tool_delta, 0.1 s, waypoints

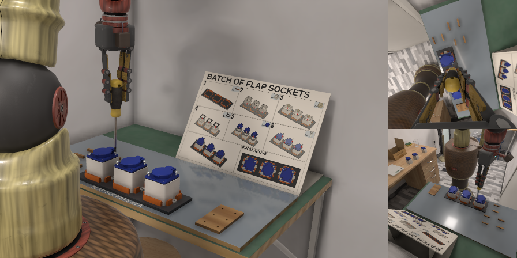R -193 304 1189, 0 100 0, 76 0 65, 31. Camera 559, 1 31 95, 100 -5 0

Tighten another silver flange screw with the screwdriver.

R500500498500500448491
